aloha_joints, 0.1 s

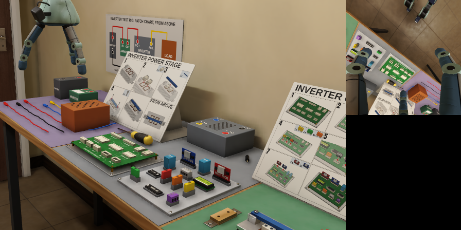R joints -4 8 96 -1 68 -85, 444 32 314, 1 0 -100, 0 100 0, 142, tips 0 -82 147, 71 41 147, -71 41 147. Torso joints 268. Base. Camera -63 -718 451, 75 60 -28, 63 -77 5
[-0.075, 0.147, 1.671, -0.012, 1.179, -1.492, 1.00, 0.000, -0.082, 0.147, 0.071, 0.041, 0.147, -0.071, 0.041, 0.147, 0.268, 0.000, 0.000, 0.000]

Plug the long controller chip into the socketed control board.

[-0.076, 0.153, 1.665, -0.012, 1.181, -1.491, 1.00, 0.000, -0.082, 0.147, 0.071, 0.041, 0.147, -0.071, 0.041, 0.147, 0.268, 0.036, 0.006, -0.035]
